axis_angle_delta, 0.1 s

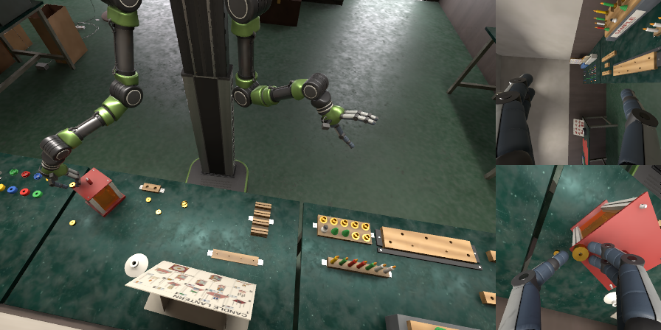R 508 -509 186, -2 4 -100, -50 86 4, 29, tips 0 -24 145, 12 22 147, -12 22 147. L 339 663 512, 49 86 -14, -8 -12 -99, 126, tips 0 75 145, 12 -74 147, -12 -74 147. Base. Camera 1005 312 1176, -58 -4 -81, -11 99 3

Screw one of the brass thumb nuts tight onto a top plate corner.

right position: -0.1 0.0 -0.1; rotation: 0.29 0.16 0.94 1.5; gripper: 1.9; thumb: 0.0 0.4 0.0; index: 0.0 -0.5 0.0; middle: 0.0 -0.5 0.0
left position: 0.0 0.0 0.0
base: 0.0 0.0 0.0
